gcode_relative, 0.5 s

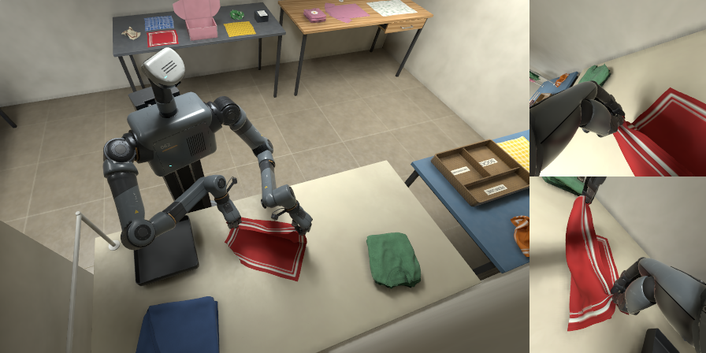R 364 64 143, -1 0 -100, 100 -1 -1, 0, tips 17 47 120, 25 58 125, 6 56 124, -13 52 121. L 574 276 162, -1 -1 -100, -89 -45 1, 0, tips 19 -48 120, 25 -58 126, 6 -52 123, -14 -43 56. Base. Camera 869 -169 1252, -46 36 -81, 57 82 4

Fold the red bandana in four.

T1 G91 G1 X-1.3 Y2.3 Z1.3
T2 G91 G1 X-2.1 Y2.7 Z1.2
